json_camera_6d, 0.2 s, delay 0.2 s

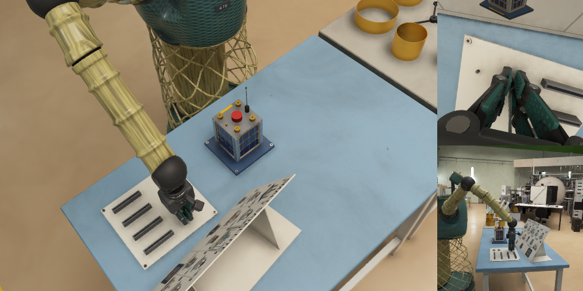R -100 195 1266, 8 57 82, -77 56 -31, 7. Base. Camera 2056, -8 -57 -82
{"arm": {"position": [-0.100, 0.195, 1.266], "rotation": [0.635, 0.605, -0.481, -0.768, 0.561, -0.309], "gripper": 0.007}, "base": [0.000, 0.000, 0.000]}

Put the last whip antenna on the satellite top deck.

{"arm": {"position": [-0.101, 0.188, 1.257], "rotation": [0.635, 0.605, -0.480, -0.768, 0.562, -0.308], "gripper": 0.000}, "base": [0.000, 0.000, 0.000]}
